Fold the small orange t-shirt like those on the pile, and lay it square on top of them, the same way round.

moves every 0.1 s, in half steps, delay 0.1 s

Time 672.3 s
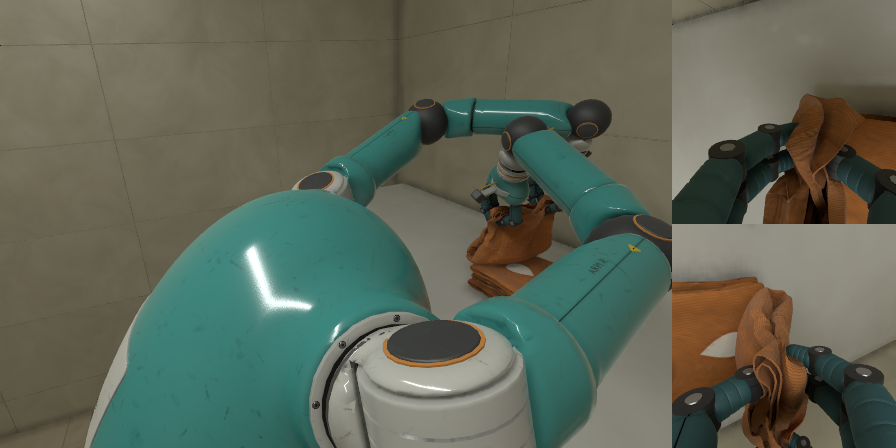C520 R587575452509581558458451576004t500488643i512508646m488509646e582550348 L617572467496584555539552424006t500530644i512507643m488507643e550523466

R509508479508498503500 L510508481507500502500e517492476
R510510481507500502500 L510512481508498503500e517498476
R510510481507500502500 L510510481505498502500e518498476
R507514480506498504500 L507512480505500502500e515494477
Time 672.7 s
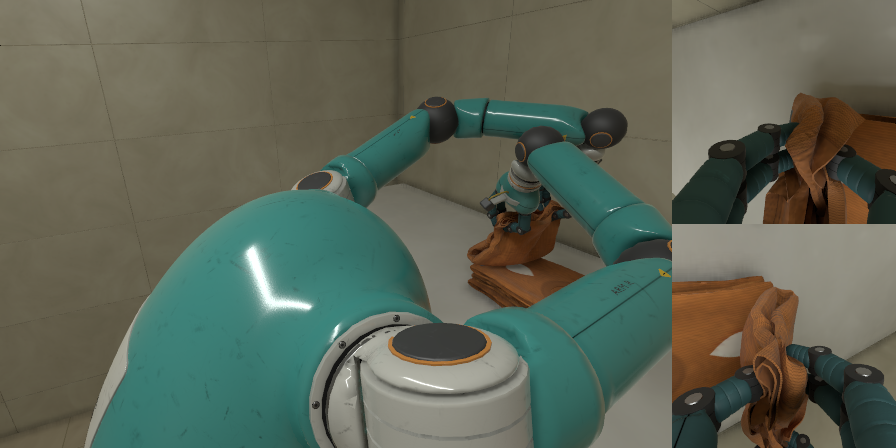C520 R589576448507578562458446573004t500488643i512508646m488509646e587555342 L619574463494581559538556427006t500530644i512507643m488507643e554522461

R507514480506498504500 L507512480507500502500e516494474
R508512482507500502500e514516471 L508512482507500502500e516496474
R511514483507500502500 L509512484506500504500e518500474
R507512484507498502500 L507510484505500502500e516496474
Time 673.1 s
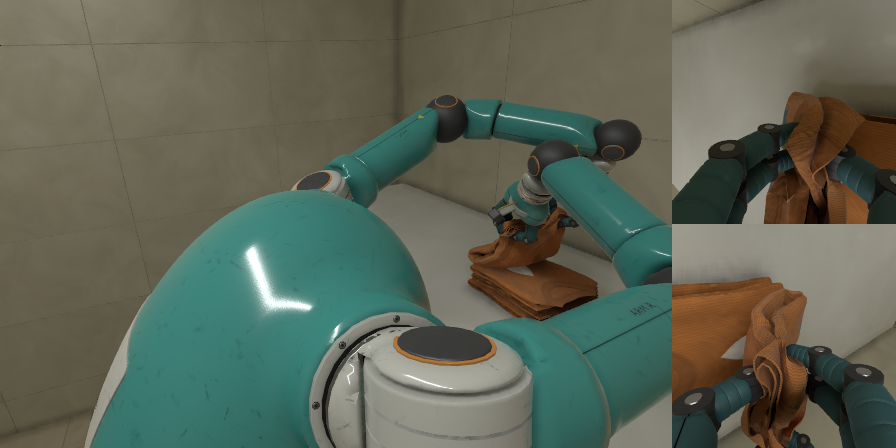C520 R591579444505575566459441570004t500488643i512508646m488509646e590559335 L620576459493578562537560429006t500530644i512507643m488507644e557521456

R507514484505498502500 L506514487505498502500
R508512486505498502500 L508512486507498502500
R506514487505500502500 L508514486507500502500
R506514487505500502500 L506514487505500502500
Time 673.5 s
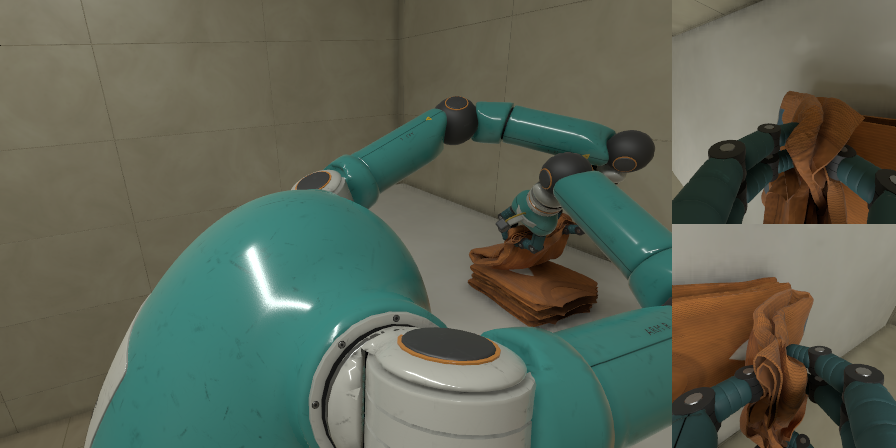C520 R593582441503572569459437566004t500488643i512508646m488509646e592564330 L622579455491575566537564432006t500530644i512507643m488507644e561521450

R506514489505500502500 L504512488505500502500
R505512490507498502500 L505512490505500502500e511500479
R503514490505498502500 L505512490505500502500e510498477
R505512490505500502500 L505512490e509498479
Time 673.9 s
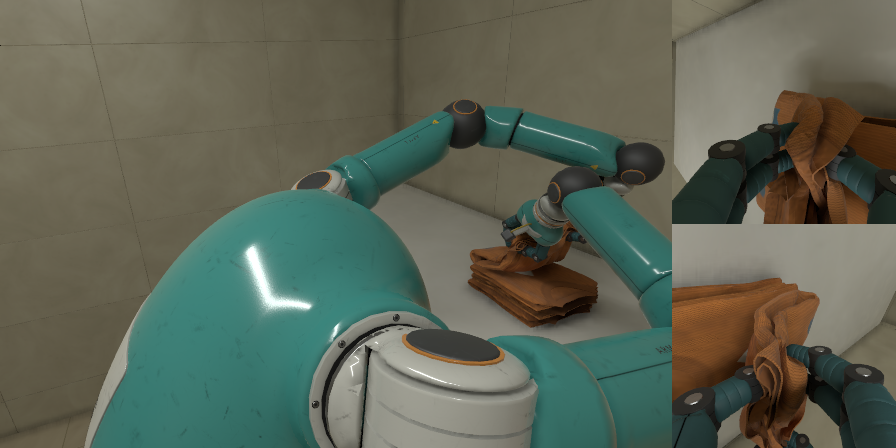C520 R593585438501569572460434563004t500488643i512509646m488509646e593568326 L623582453489572569536567435006t500530644i512507643m488507644e563523446

R505512491505500502500 L505512490503500501500e509504484
R503510492 L503510492505500502500
R502510495503498501500 L503510492
R502510495503500501500 L502508495503498501500
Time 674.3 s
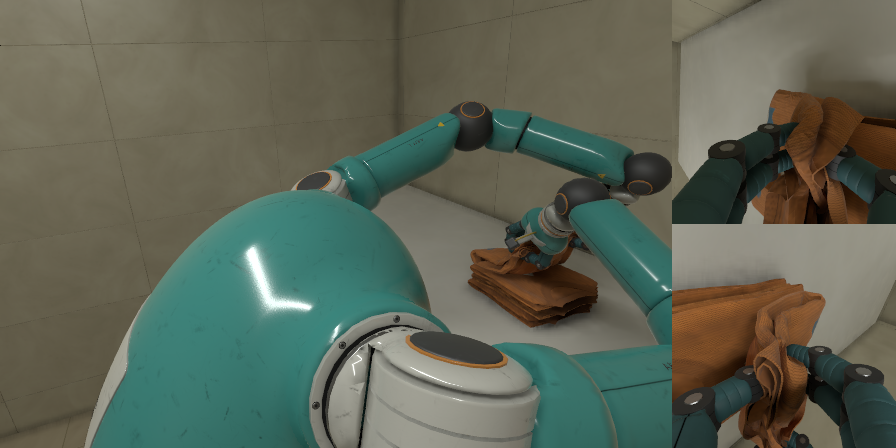C520 R594588437500567574460432561003t500488643i512509646m488509646e593572322 L623584451488570571535570437006t500530644i512507643m488507644e565524442

R503506497503500501500 L501504497
hold
hold
hold
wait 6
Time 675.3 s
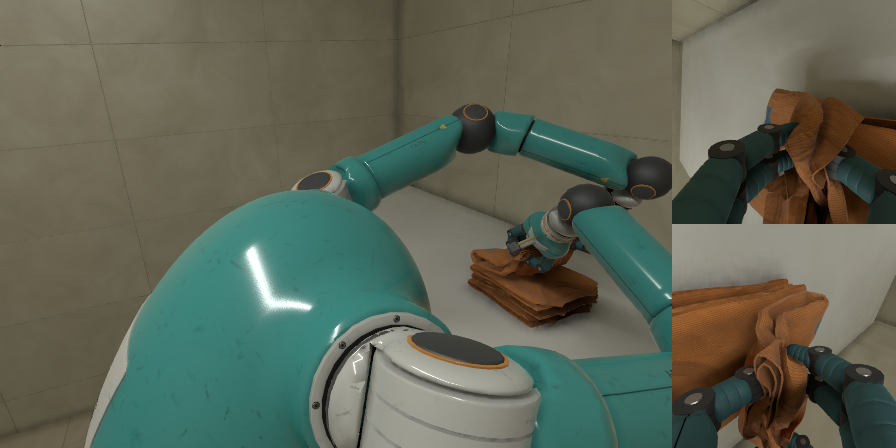C520 R595589436499566575461431560003t500488643i512509646m488509646e593573321 L624585450487569571535570438006t500530644i512507643m488507644e566525441

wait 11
R499500498 L500502500502500499500
R500502494502500499500 L499504498
R501506491504500500500 L500506496504500500500
R503508490504498500500 L500508494
R501506491504498500500 L498510494504498500500
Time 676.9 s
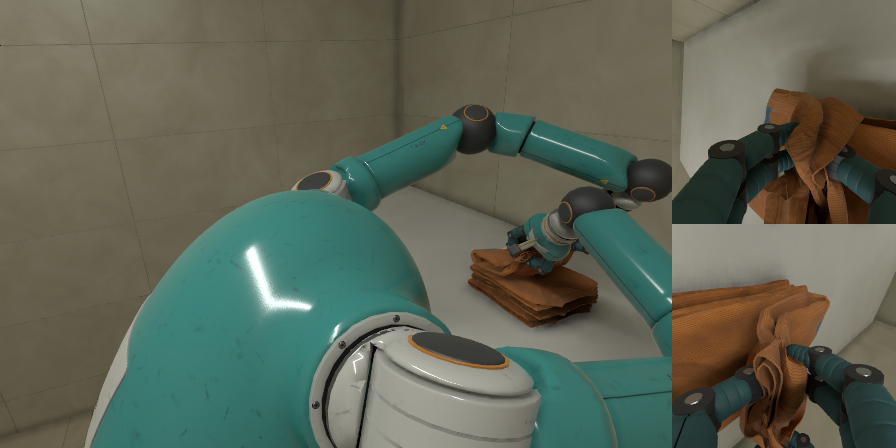C520 R595589435499565576461430559003t500488643i512509646m488509646e593575320 L624586450488568572535571439006t500530644i512507643m488507644e567525441

R501506491504498500500 L499508496504498500500
R501508491504498500500 L499508496504500500500
R501508491 L500508496504500500500
R501508491504498499500 L500510496504498500500
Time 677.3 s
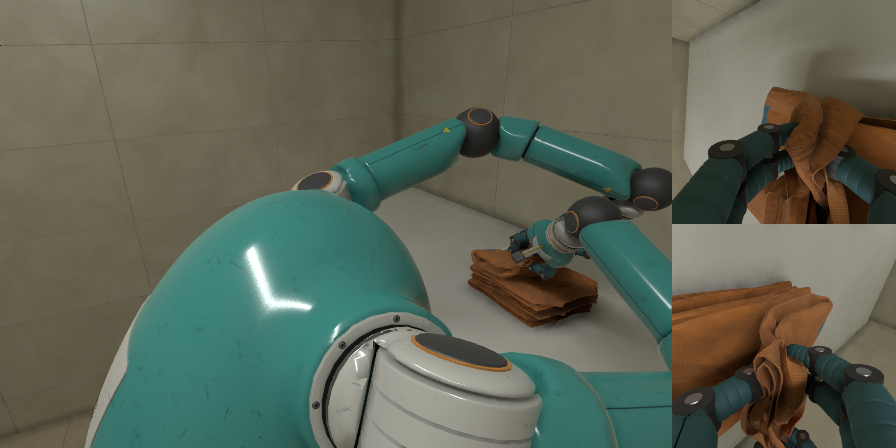C520 R595591433498562578460428556003t500488643i512509646m488509646e593577316 L623588449487566574535573441006t500530644i512507643m488507644e568526439

R501510491504498500500 L499510496504498500500
R502510493504498500500 L499510496504498500500
R500510494504498500500 L500510494504500500500m500512492
R500510494504498500500 L500510496506500500500
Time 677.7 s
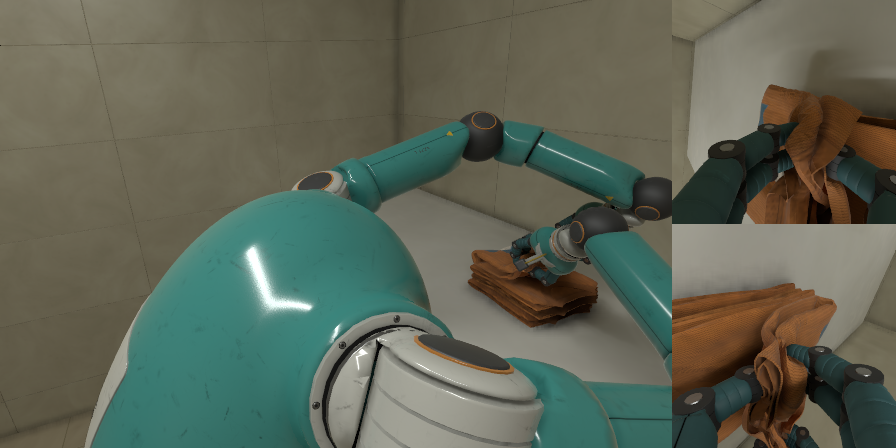C520 R595593431497560580459426554003t500488643i512509646m488509646e593580314 L623590448486564576536575444006t500530644i512507643m488507644e569528437

R502510493504498500500 L499512496506498500500
R502510493504498500500 L499512496504498500500
R500510494504498499500 L500510496504498500500
R500510496504498499500 L501510497504498500500
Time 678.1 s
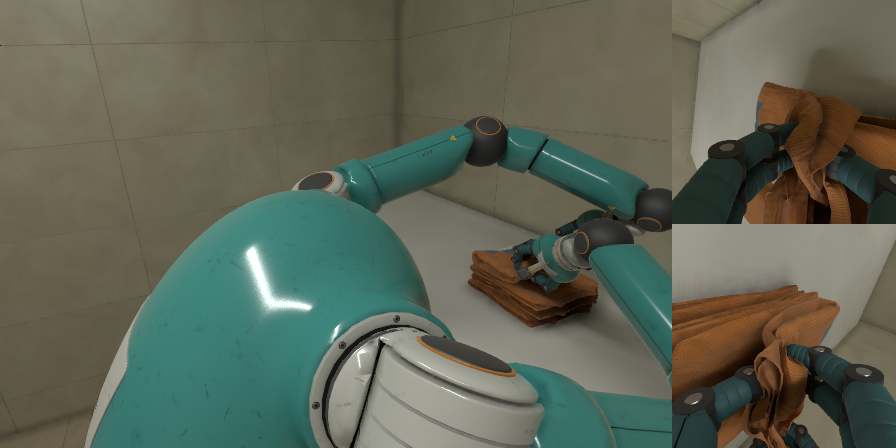C520 R595595430495558582459425551003t500488643i512509646m488509646e592583311 L623592447485561578536577447006t500530644i512507643m488506644e570530435

R500512496504500500500 L501510497504498500500
R500510496504500500500 L501512497504500500500
R500510496504498500500 L499512496504500500500
R502512495504498500500 L499512496504498500500
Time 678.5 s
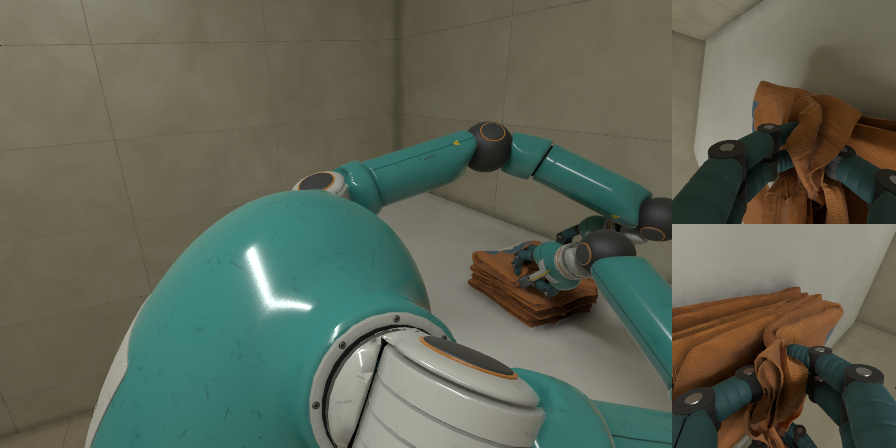C520 R595597429495555583458423548003t500488643i512509646m488509646e592586309 L623594446484558580537579450006t500530644i512507643m488506644e571533433

R503512497 L501512497
R501510497502498499500 L501510497503500501500
R499506498502498499500
L500502500502500499500
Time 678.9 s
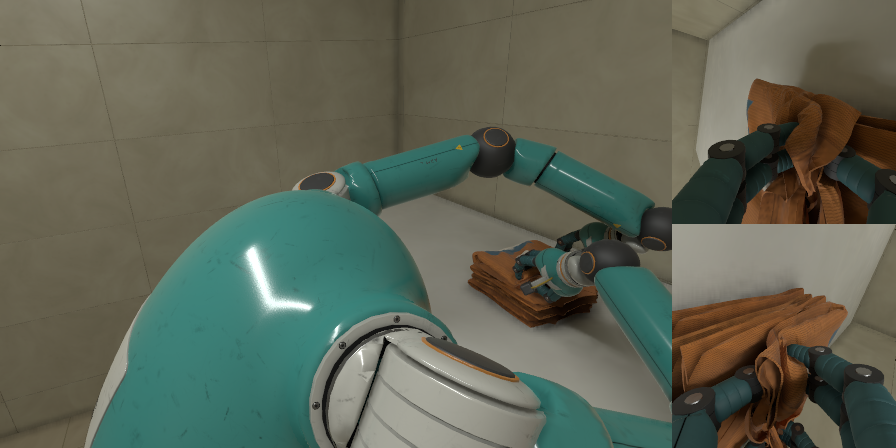C520 R595599429494553584457422546003t500488643i512509646m488509646e591588308 L623597446483556581537580452006t500530644i512507643m488506644e572535431

hold
L500502500
hold
hold
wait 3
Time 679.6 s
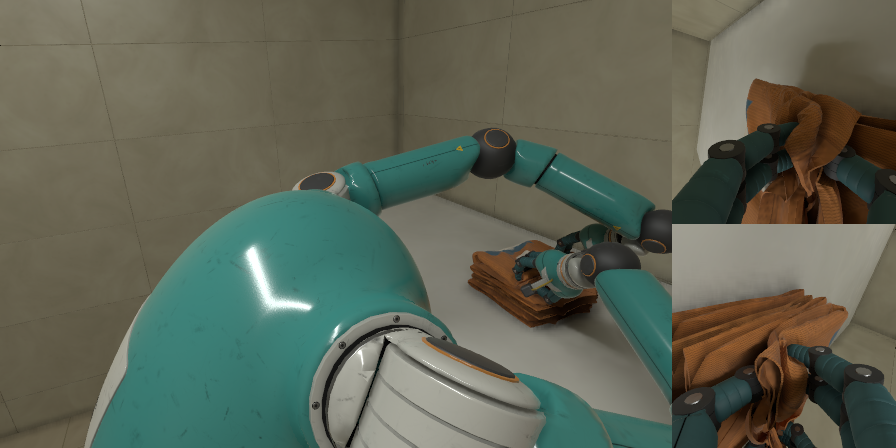C520 R595600428494553585457422545003t500488643i512509646m488509646e591589307 L623597445483555582537580453006t500530644i512507643m488506644e572535431

R499500498 L496500501499498498500
R497500497501498497500 L494500502499496498500
R497502497 L494500502501496497500
R497502497501498497500 L494502500501498497500
R497500497 L494502502501498497500
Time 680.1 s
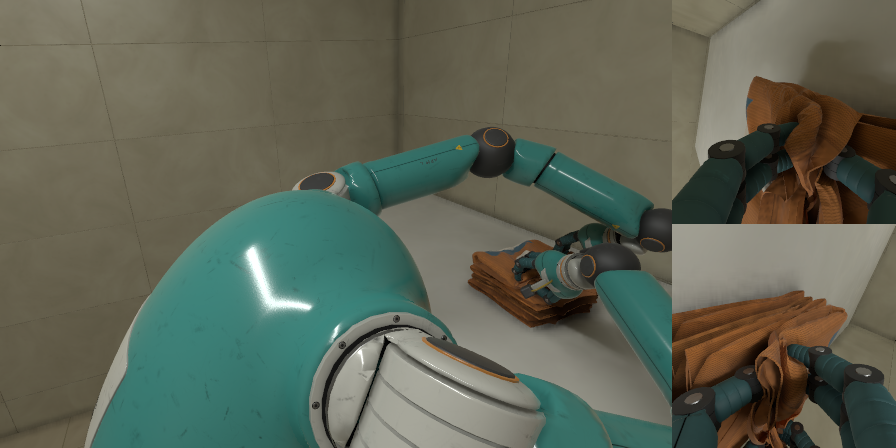C520 R595600428493552585456422545004t500488643i512509646m488509646e591589307 L622597446482556581539580454006t500530644i512507643m488506644e572535432

R497500497499500498500
R499500498
L498500501
hold
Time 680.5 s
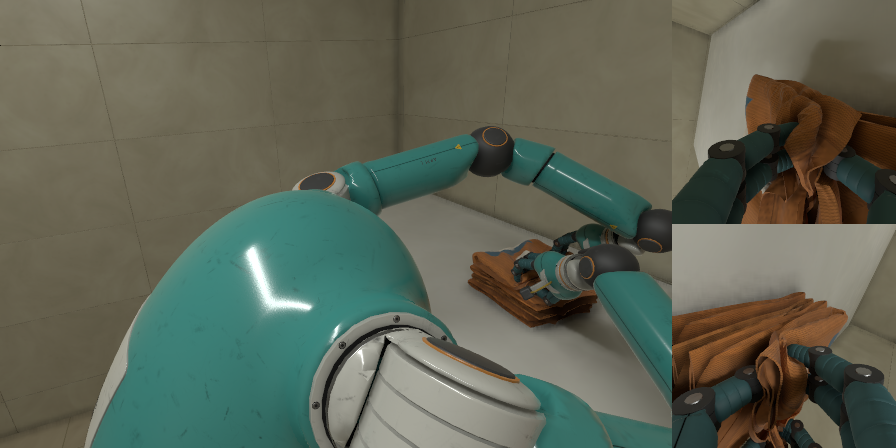C520 R594600427494553585455423545004t500488643i512509646m488509646e591589306 L621597446482556581540579454006t500530644i512507643m488506644e572534432

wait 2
R498498501t500518491i500484492m500483492 Lt500483495i500510493m500511493
Rt500506497i500496497m500496497 Lt500490498i500495499m500495499
R496496501t500487501i500516500m500515500 Lt500501501i500474503m500474503
R496494501t500476503i500526501m500522501 Lt500508502i500462503m500462503
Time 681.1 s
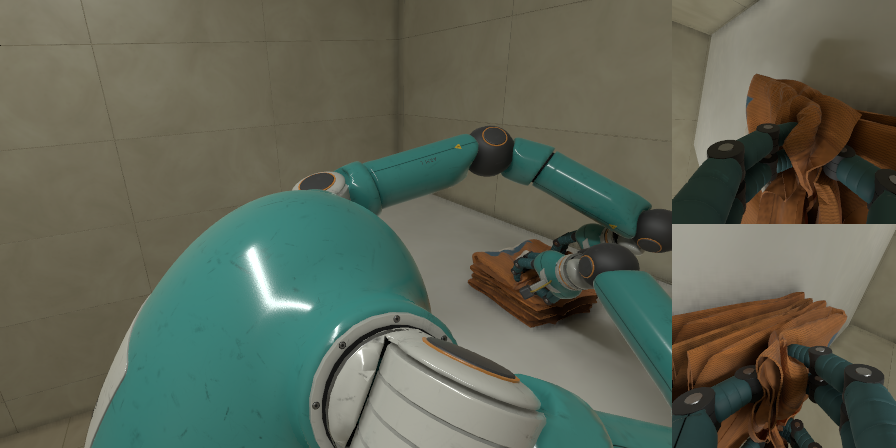C520 R594600428494553585455423545004t500488643i512509646m488509646e591589306 L621597446482556581540579454007t500529644i512505644m488505644e572534433

R497494503t500474502i500527501m500526500 L498498501t500511502i500465502m500465502
R499496503t500480501i500517500m500518500 Lt500510501i500477500m500476500
R499500503t500483501i500506500m500509500 L501498502t500508501m500490500
R498502501t500486501m500502500 Li500496500m500497500
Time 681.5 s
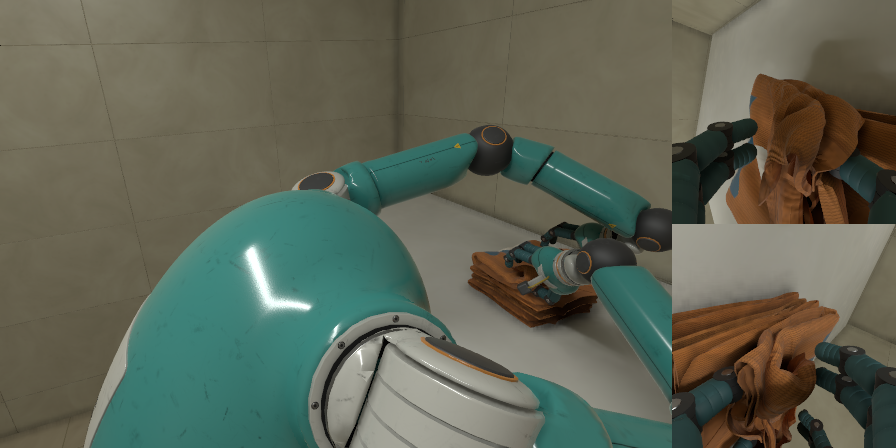C520 R593597428494552585454423544048t500469644i512535647m488534647e591588307 L621596446482556581540579454050t500535645i512468647m488467647e572534433

R498500501t500487501 L500500500t500506501
R499500503 L500500500
R499500503 L500500500t500505500
R499500503 L500500500
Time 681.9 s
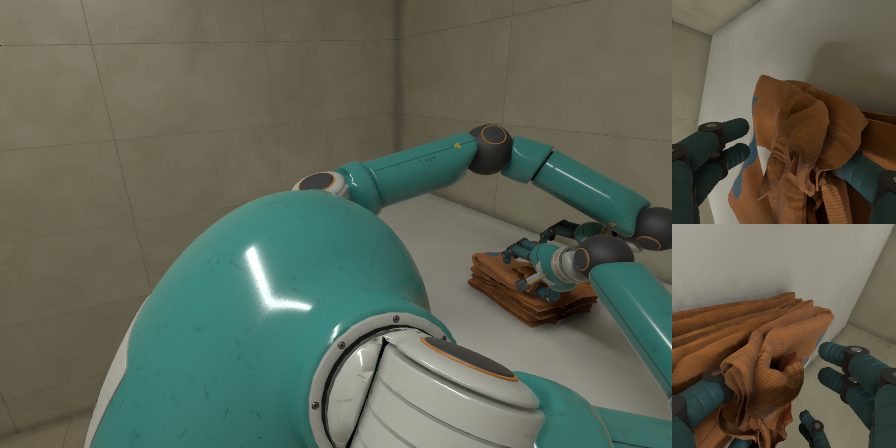C520 R592596429494552585454423544058t500461645i512536647m488536647e591587308 L621596446482556581540579454056t500537646i512464646m488464647e572534433

R499498503t500494501 L500498500
R498498501t500496501 Lt500503500
R498498501
R499498503t500499501 L500500500
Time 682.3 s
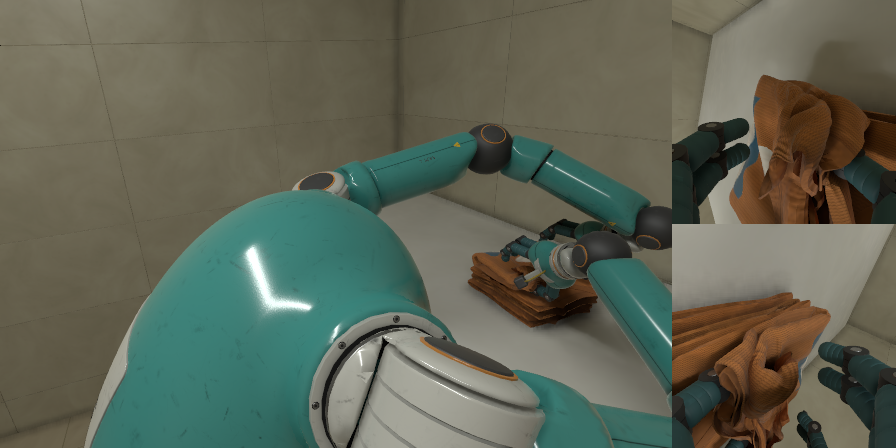C520 R592595429494553585454423544061t500457646i512536647m488536647e591587308 L621595446482556581540579454058t500539646i512464646m488464647e571533433

R497498503t500501500 L498498501t500501500
R497498503t500502500
Rt500503500
Rt500504500 Lt500499500
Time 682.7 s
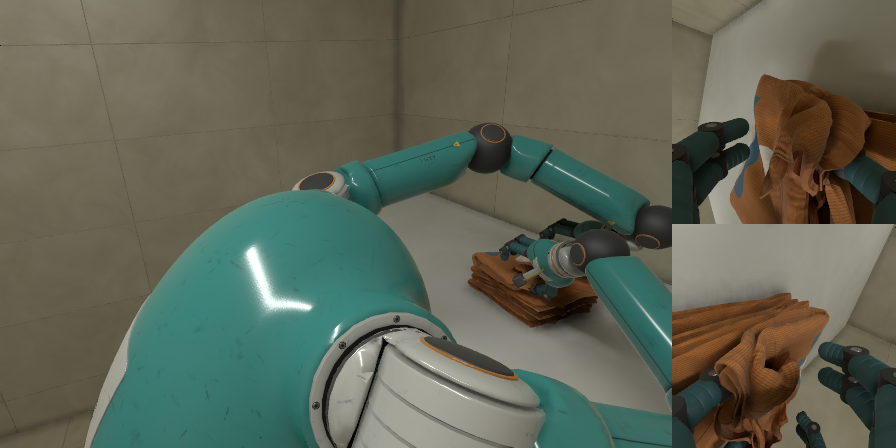C520 R592595430494553585455423545061t500458646i512536647m488536647e592586309 L621595446482556581540579454058t500539645i512464646m488464647e571533433

Rt500504500
Lt500499500
Rt500502499 Lt500499500
Lt500499500
R501500497 L502500499498500501500t500499500
R504500494497500499500 L505500496496500500500t500499500
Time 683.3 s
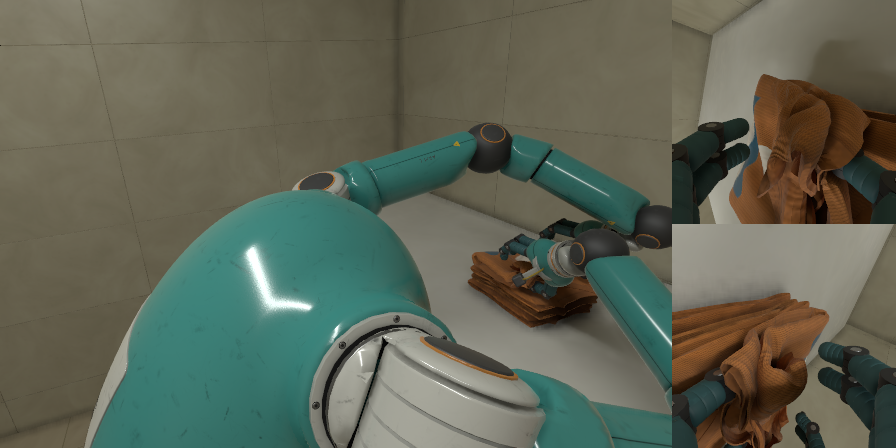C520 R591595430494553585455423545056t500463645i512536647m488536647e591586309 L621595446482556581540579454057t500538645i512464646m488464647e571533433

R506500493496502500500 L508500493496502500500t500499500
R508500493496502500500 L507500491496502500500
R507500491496502500500 L507500491496502500500
R507500491496502500500 L508500493496502500500
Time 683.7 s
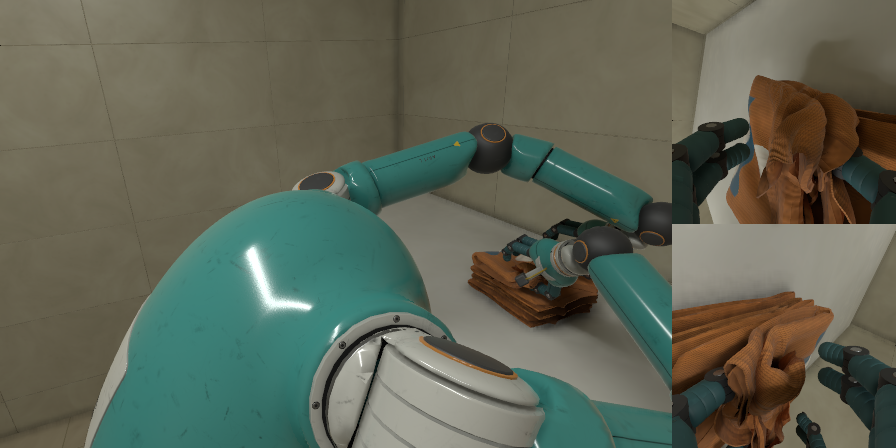C520 R593595428495555583455424547056t500463645i512536647m488536647e592585308 L622595445483559579540578451056t500537645i512464646m488464647e571533433

R508498493496502500500 L508500493496502500500
R506500493496502500500 L507500491496502500500
R506500493494502500500 L507500491496502500500
R506500493 L507500491494502500500
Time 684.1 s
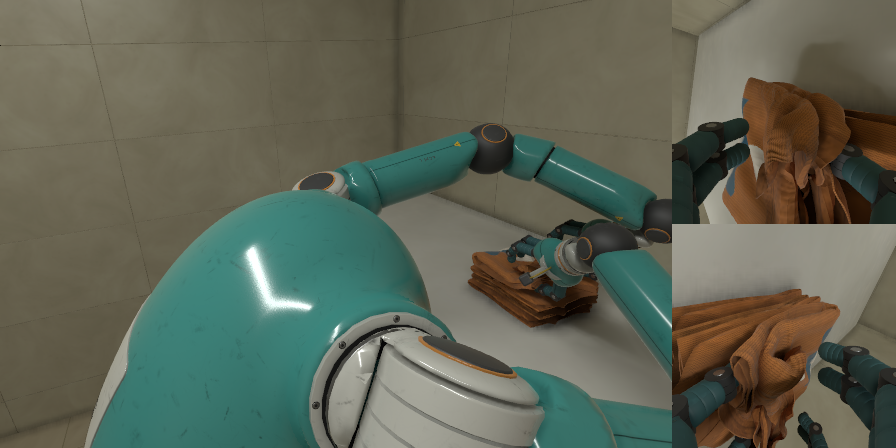C520 R594595426496558581455426550056t500463645i512536647m488536647e593584308 L624595443485561577539576448056t500537645i512464646m488464647e572533432

R508500493496502500500 L505500491494502500500
R507500491494502500500 L506500493494502500500
R505500491494502500500 L508500493494502500500
R506500493493502498500 L508500493493502498500
